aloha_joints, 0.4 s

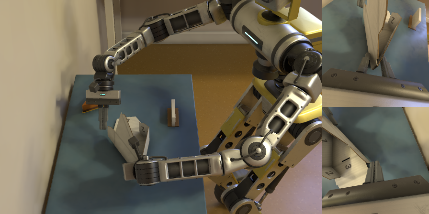R joints 63 28 -63 69 -98 63 -35, 592 -93 799, 24 52 -82, 91 -42 0, 1. L joints 58 24 -48 49 -81 88 -88, 545 124 793, -14 -73 -67, -98 19 0, 30. Torso joints 329. Base. Camera 870 1052 1835, -30 -71 -63, -92 39 0
[1.014, 0.424, -0.837, 0.858, -1.415, 1.529, -1.541, 0.28, 1.093, 0.496, -1.106, 1.205, -1.704, 1.099, -0.606, 0.01, 0.329, 0.000, 0.000, 0.000]

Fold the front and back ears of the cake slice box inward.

[1.012, 0.419, -0.838, 0.844, -1.415, 1.526, -1.553, 0.23, 1.053, 0.538, -1.174, 1.500, -1.943, 1.041, -0.123, 0.05, 0.329, 0.000, 0.000, 0.000]
